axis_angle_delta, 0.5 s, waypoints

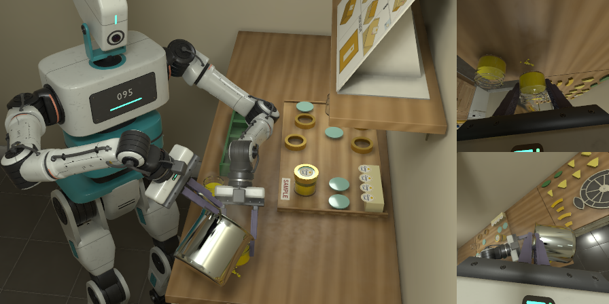R 624 -45 307, 24 59 -77, 21 -81 -55, 6. L 596 41 80, 52 -47 -71, 67 74 0, 65. Base. Camera 1497 -656 1290, -63 47 -61, 61 80 -1

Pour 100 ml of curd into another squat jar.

right position: 0.1 -0.9 0.1; rotation: 0.97 0.26 0.02 2.3; gripper: 0.0
left position: -0.1 0.0 0.1; rotation: -0.23 -0.97 0.10 0.1; gripper: 5.7
base: 0.0 0.0 0.0
